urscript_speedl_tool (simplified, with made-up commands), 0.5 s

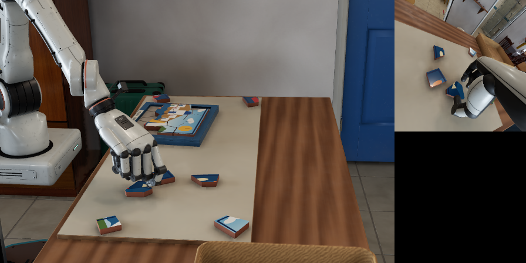R -165 655 1316, 0 100 2, 80 1 -60, 32, tips 22 30 158, 22 104 160, 9 62 105, -14 57 94, -30 56 84. Base. Camera 697, -1 37 93, 100 3 0

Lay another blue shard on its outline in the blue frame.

speedl(in_tool([-0.002, 0.002, 0.001, 0.00, 0.00, 0.02]), a=5)
rq_move(195)
set_thumb([0.000, 0.000, 0.000])
set_index([0.000, 0.000, 0.000])
set_middle([0.000, 0.000, 0.000])
set_ring([0.000, 0.000, 0.000])
set_little([0.000, 0.000, 0.000])
set_base([0.000, 0.000, 0.000])
